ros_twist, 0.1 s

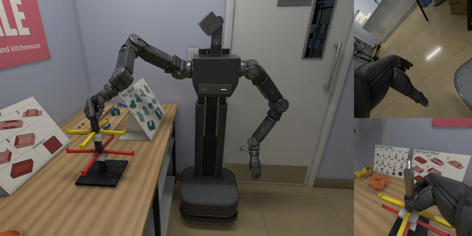R 626 -504 1069, 63 3 -77, 5 -100 0, 17, tips 14 24 104, 17 54 106, 4 53 105, -8 34 56, -18 33 50. L 171 268 491, 0 0 -100, -100 0 0, 81, tips 13 10 103, 18 -89 104, 3 -90 105, -11 -90 102, -24 -88 86. Base. Camera 1354 -103 1386, -91 -9 -39, -9 100 -2

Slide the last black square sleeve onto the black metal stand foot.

right_twist: {linear: {x: 0.000, y: 0.000, z: -0.006}, angular: {x: 0.00, y: 0.00, z: 0.00}}
right_gripper: {position: 0.003}
right_thumb: {thumb_x: 0.000, thumb_y: 0.000, thumb_z: 0.000}
right_index: {index_x: 0.000, index_y: 0.000, index_z: 0.000}
right_middle: {middle_x: 0.000, middle_y: 0.000, middle_z: 0.000}
right_ring: {ring_x: 0.000, ring_y: 0.000, ring_z: 0.000}
right_little: {little_x: 0.000, little_y: 0.000, little_z: 0.000}
left_twist: {linear: {x: 0.000, y: 0.000, z: 0.000}, angular: {x: 0.00, y: 0.00, z: 0.00}}
left_gripper: {position: 0.081}
left_thumb: {thumb_x: 0.000, thumb_y: 0.000, thumb_z: 0.000}
left_index: {index_x: 0.000, index_y: 0.000, index_z: 0.000}
left_middle: {middle_x: 0.000, middle_y: 0.000, middle_z: 0.000}
left_ring: {ring_x: 0.000, ring_y: 0.000, ring_z: 0.000}
left_little: {little_x: 0.000, little_y: 0.000, little_z: 0.000}
cmd_vel: {linear: {x: 0.000, y: 0.000}, angular: {z: 0.00}}
